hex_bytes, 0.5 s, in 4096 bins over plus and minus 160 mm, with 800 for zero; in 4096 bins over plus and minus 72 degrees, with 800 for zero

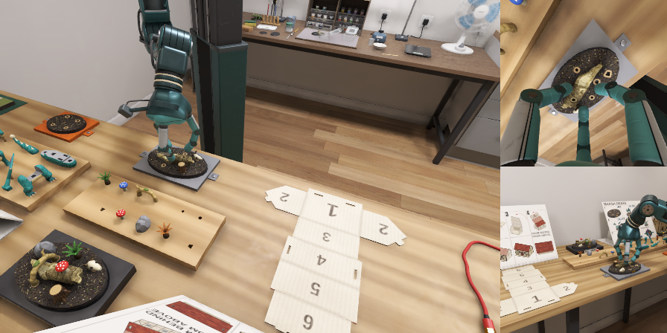R -167 423 539, 0 100 -1, 17 1 99, 41, tips 0 -29 153, 25 14 152, -25 15 152. Base. Camera 477, 3 66 75, 100 -5 0

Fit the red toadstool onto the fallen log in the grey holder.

8B14496E58067FD95ECB280085B8087C87DD8088447DC806800800800
